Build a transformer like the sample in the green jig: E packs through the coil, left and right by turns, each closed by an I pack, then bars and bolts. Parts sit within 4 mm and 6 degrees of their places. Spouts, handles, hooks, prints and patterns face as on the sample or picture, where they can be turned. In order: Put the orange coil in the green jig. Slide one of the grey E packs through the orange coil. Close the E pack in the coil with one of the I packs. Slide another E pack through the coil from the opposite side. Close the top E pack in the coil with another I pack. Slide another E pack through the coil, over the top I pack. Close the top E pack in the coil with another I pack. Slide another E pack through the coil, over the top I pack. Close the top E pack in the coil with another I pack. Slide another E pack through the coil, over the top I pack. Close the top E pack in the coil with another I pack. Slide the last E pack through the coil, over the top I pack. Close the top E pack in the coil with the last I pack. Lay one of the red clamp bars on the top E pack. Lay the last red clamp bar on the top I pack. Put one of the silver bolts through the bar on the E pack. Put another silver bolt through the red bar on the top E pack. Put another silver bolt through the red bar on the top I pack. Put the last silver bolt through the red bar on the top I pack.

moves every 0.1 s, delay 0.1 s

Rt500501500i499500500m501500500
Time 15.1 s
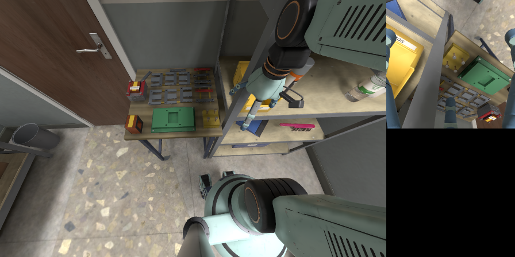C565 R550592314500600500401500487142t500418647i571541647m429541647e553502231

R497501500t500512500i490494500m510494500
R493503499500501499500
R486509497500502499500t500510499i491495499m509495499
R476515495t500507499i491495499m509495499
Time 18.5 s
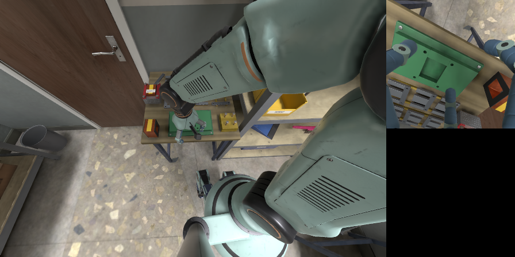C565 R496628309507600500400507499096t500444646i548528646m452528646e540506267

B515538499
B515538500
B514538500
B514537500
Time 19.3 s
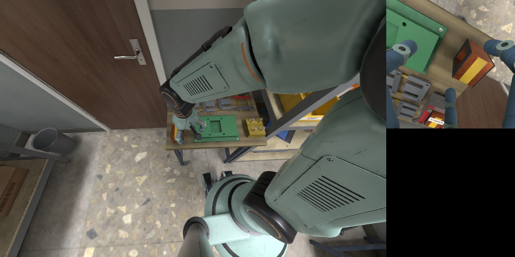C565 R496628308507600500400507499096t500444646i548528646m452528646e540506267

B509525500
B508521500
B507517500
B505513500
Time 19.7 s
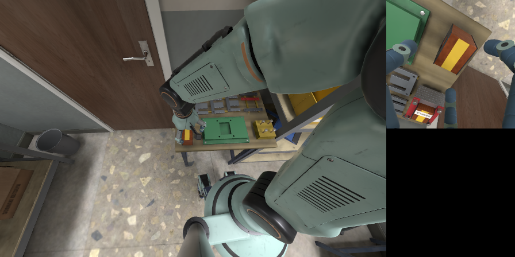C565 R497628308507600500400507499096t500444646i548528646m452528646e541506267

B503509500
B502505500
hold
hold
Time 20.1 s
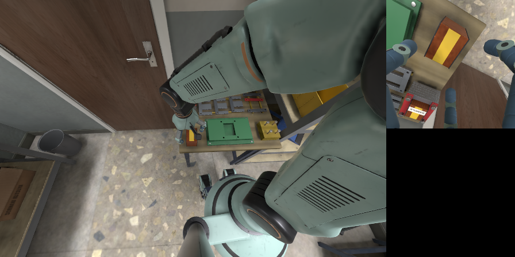C565 R497628308507600500400507499096t500444646i548528646m452528646e540506267

hold
hold
hold
hold
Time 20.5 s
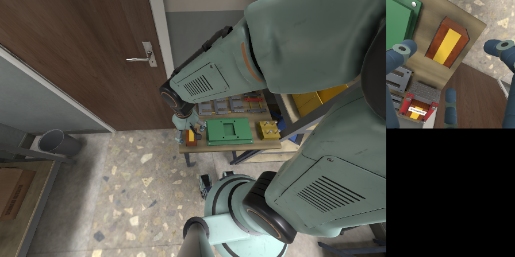C565 R496628308507600500400507499096t500444646i548528646m452528646e540506267

hold
R500505500
R499510500
R498517500
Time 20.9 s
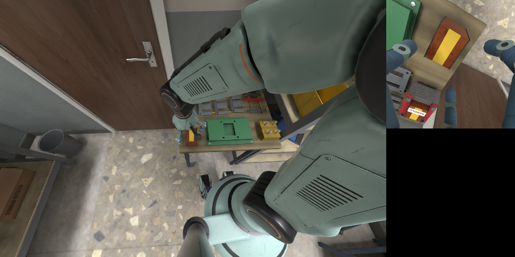C565 R496629308507600500400507499096t500444646i548528646m452528646e540506267

R498522499501499500500
R499522499
R500517500500500500500
R500513500
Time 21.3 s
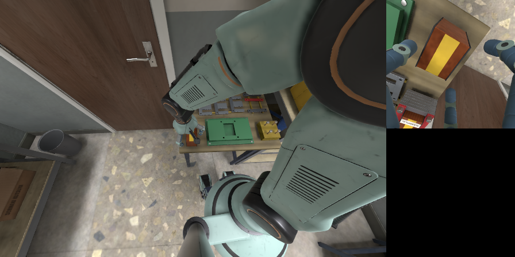C565 R496638308507600500400507499096t500444646i548528646m452528646e535508272

R500510500
R500506500
hold
hold
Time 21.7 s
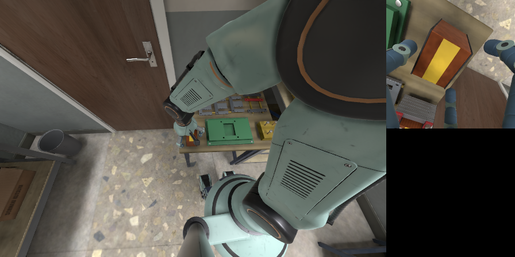C565 R496641308507600500400507499096t500444646i548528646m452528646e532510274

Rt500506500i495497500m505497500
Rt500512500i489494500m511494500
Rt500511500
Ri490494500m510494500
Rt500497500i490494500m510494500
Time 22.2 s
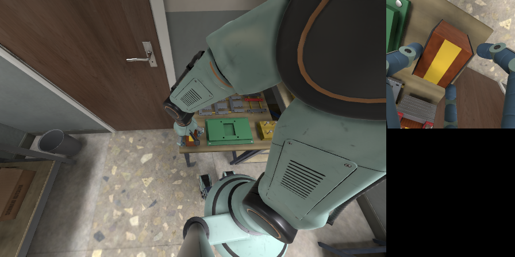C565 R496641308507600500400507499076t500453647i539523647m461523647e532510274

Ri490494500m510494500
Rt500507499i496497499m504497499
Rt500518497i486492495m514492495
Rt500527494i477486489m523486489
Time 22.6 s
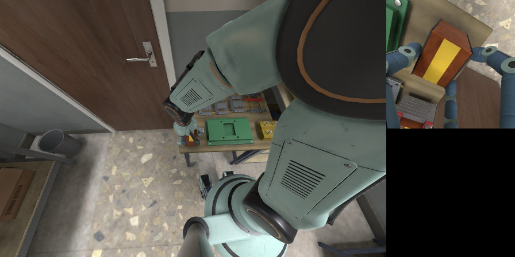C565 R496641308507600500400507499065t500452646i531519646m469519646e532510274

Rt500528493i476484488m524484488
R500499500t500531492i479483489m521483489
R500494500i485484492m515484492
R501488500
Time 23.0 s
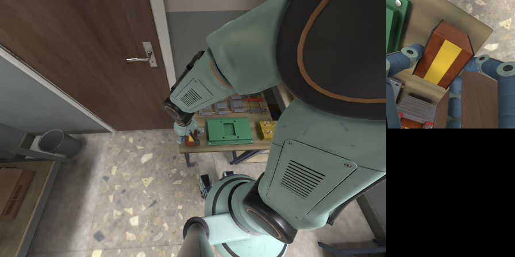C565 R496641308507600500400507499046t500454646i515518642m485518641e532510274

R501485500
R504485501
R513483503
R525483506
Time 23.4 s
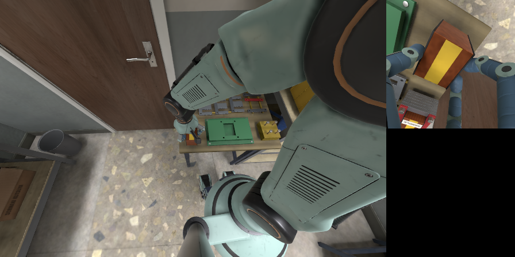C565 R497636309507600500400507499046t500455646i515519642m485519642e536508271

R537484508
R545484509500499499500
R547484510
R549486511500499499500
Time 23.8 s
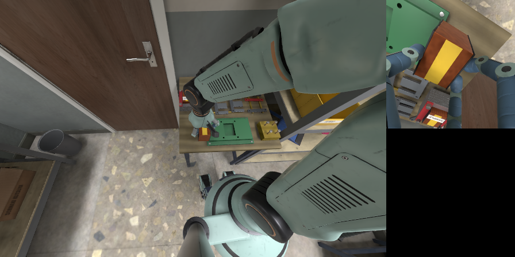C565 R514630312507600500400507498046t500455646i514519642m486519642e545505265

R549493512500498499500
R549500513
R545506513500499499500
R539510512
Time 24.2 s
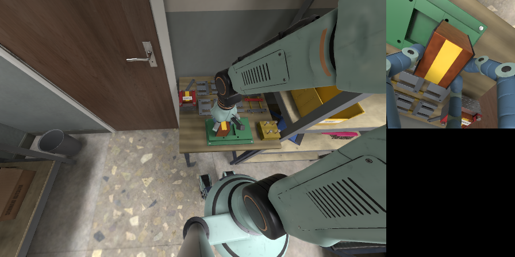C565 R535628317506600500400506496046t500455646i514519642m486519642e550503260

R528508509
R518504506
R508501503501499499500
hold
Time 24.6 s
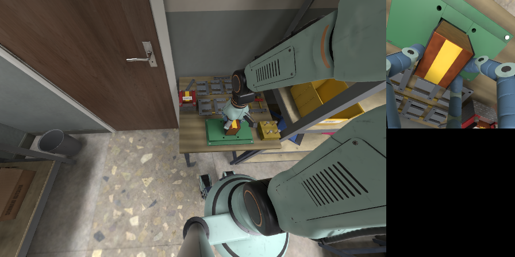C565 R546632321506600500400506496046t500455646i514519642m486519642e550504264

hold
R501500500500500498500
R501503500
R500504500
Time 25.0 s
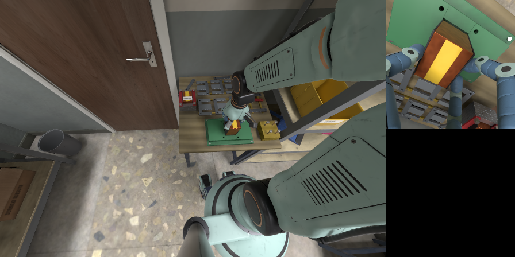C565 R546633321507600501400507495046t500455646i514519642m486519642e550504264

R500503499
R500505499
R500507500
R500506500
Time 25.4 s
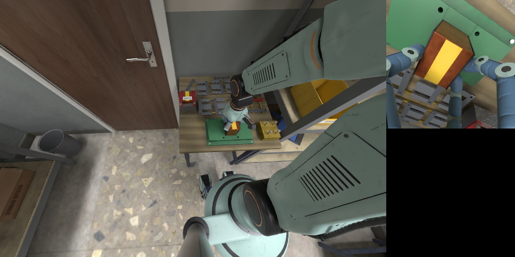C565 R546636321508600500400508495046t500455646i514519642m486519642e550505267

R500504500
hold
R500499500
hold
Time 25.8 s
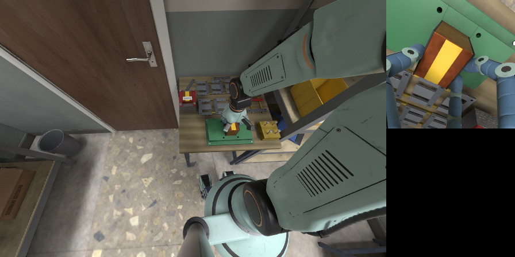C565 R546638321508600500400508495045t500455646i514519642m486519642e549506269

hold
R500500500t500527493i490489494m510489494
R500500500500500499500t500514498i504497501m497498501
Rt500499500i521507504m479507504
Rt500494500i528510504m472510504
Rt500493500i529510503m471510503
R500499500t500494500i518502501m482502501
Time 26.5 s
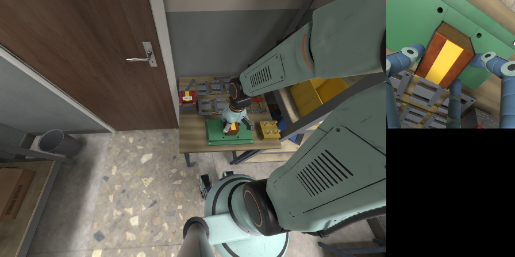C565 R546638321508600500400508495066t500453647i529524646m471524646e549506270

R500494500t500498500i507498500m493498500
R500488500t500495500i505500500m494499500
R500483501500502501500t500483500i514507500m486507500
R501480503499504501500t500476500i521512500m479512500
